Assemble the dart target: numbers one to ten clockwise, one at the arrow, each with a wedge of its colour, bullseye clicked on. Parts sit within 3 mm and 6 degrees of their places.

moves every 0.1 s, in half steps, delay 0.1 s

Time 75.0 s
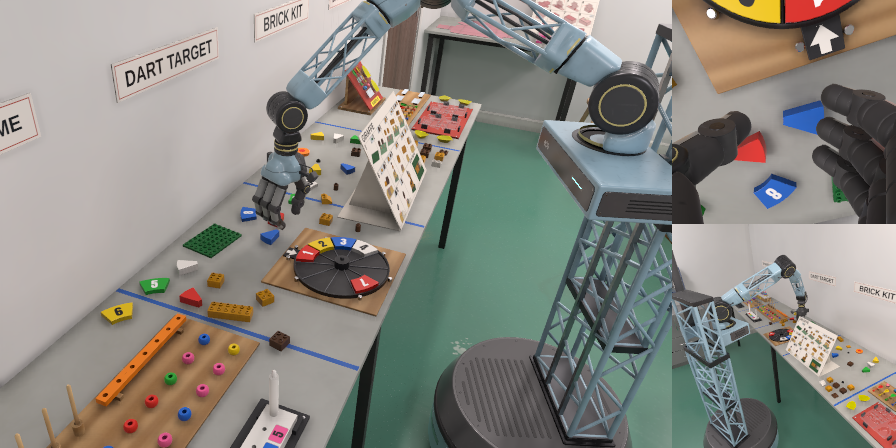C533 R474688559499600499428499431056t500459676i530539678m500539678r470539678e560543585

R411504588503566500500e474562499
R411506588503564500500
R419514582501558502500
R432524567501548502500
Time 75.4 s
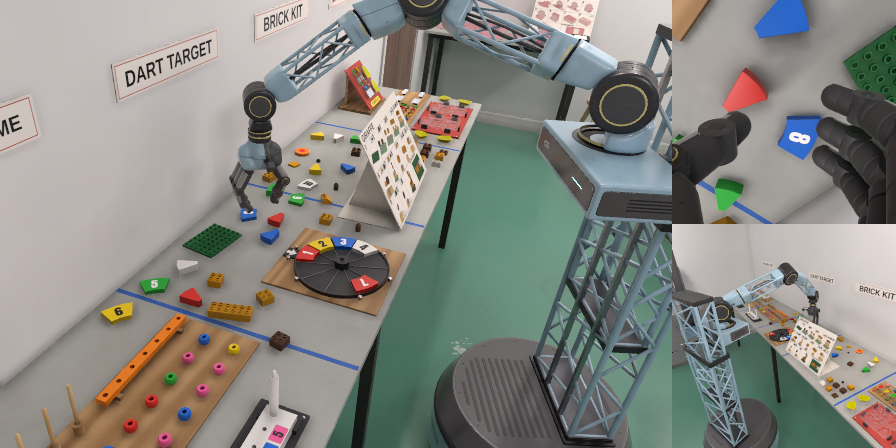C533 R456689577500600500405500470056t500459676i530539678m500539678r470539678e555556585

R454532546501534502500
R477532522501518502500
R492524506
hold
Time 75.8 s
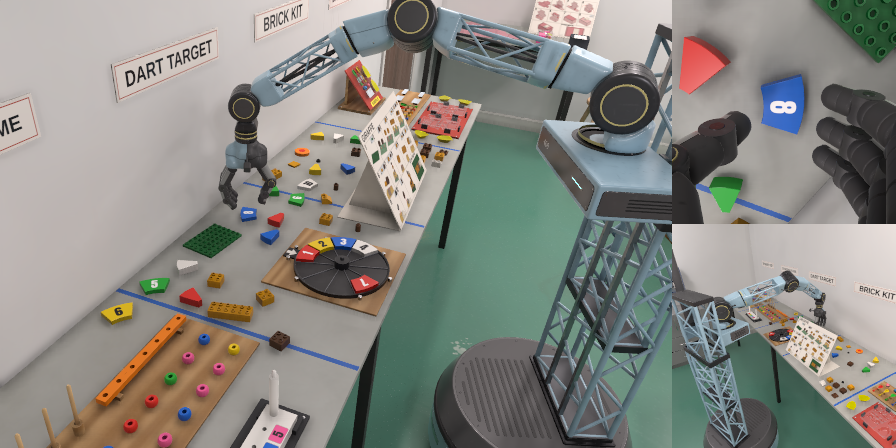C533 R448695586500600500400500491056t500459676i530539678m500539678r470539678e550570583

R500504497
R502500499
hold
R500500500
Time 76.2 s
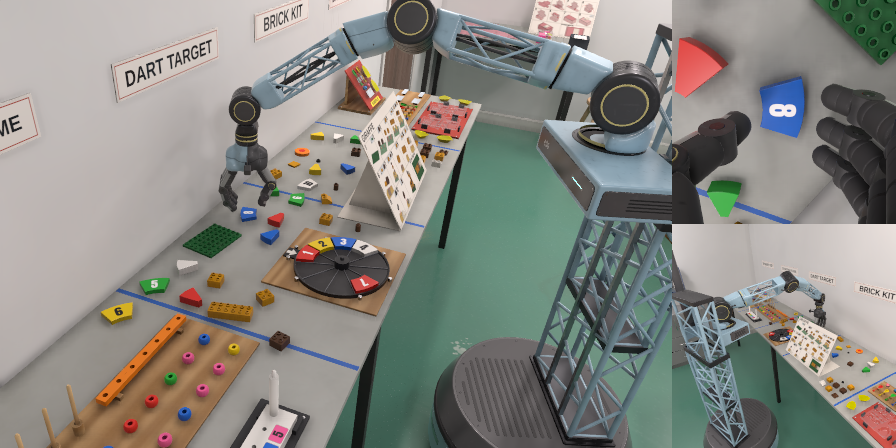C533 R448696585499600501400499491056t500459676i530539678m500539678r470539678e550570583

R500508500500498500500
R500520500498496501500
R500532500
R501540502
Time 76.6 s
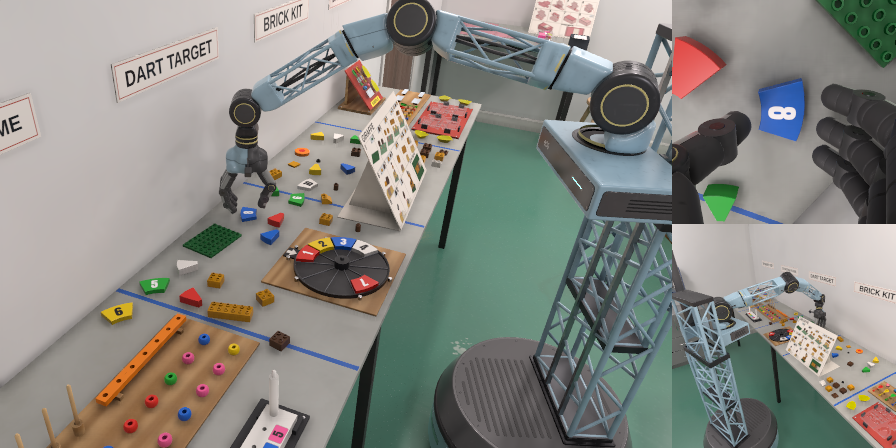C533 R448698585498600500401498489056t500459676i530539678m500539678r470539678e550571583

R502534499
R500522500
R500510500
R500504500
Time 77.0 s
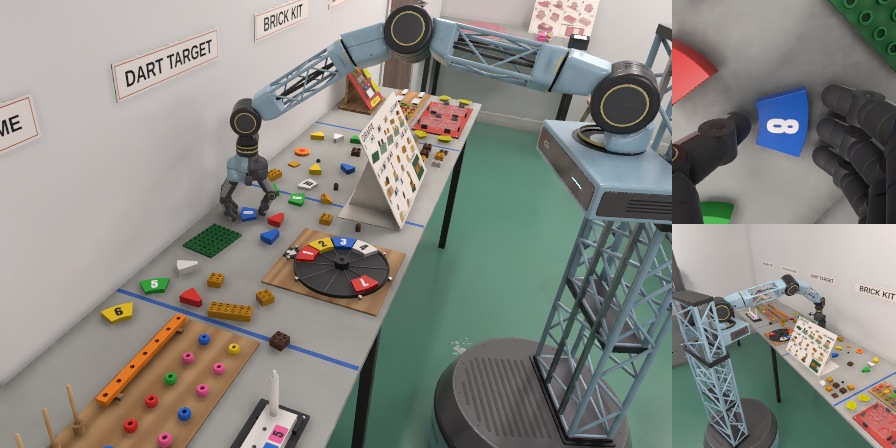C533 R448704586498600500401498489056t500459676i530539678m500539678r470539678e549576583

Rt500503500i500497500m500496500r500497500
Rt500507500i500494500m500493500r500494500
Rt500511500i500491500m500490500r500490500
Rt500512500i500489500m500494500r500489500
